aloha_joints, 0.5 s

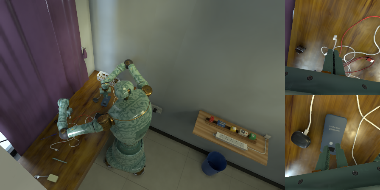R joints 121 15 -123 108 -98 69 101, 445 -57 352, 0 -1 -100, -58 -81 0, 16. L joints 79 63 -69 102 117 -112 12, 497 359 364, 0 -1 -100, -88 -48 0, 2. Torso joints 248. Base. Camera -570 743 2120, 35 -50 -80, -71 -69 12
[1.372, 1.105, -1.204, 1.781, 2.043, -1.961, 0.214, 0.02, 2.109, 0.261, -2.155, 1.877, -1.713, 1.206, 1.758, 0.14, 0.248, 0.000, 0.000, 0.000]

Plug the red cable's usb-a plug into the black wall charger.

[1.392, 0.993, -1.207, 1.636, 2.021, -1.977, 0.183, 0.03, 2.110, 0.261, -2.155, 1.877, -1.714, 1.206, 1.759, 0.14, 0.248, 0.000, 0.000, 0.000]
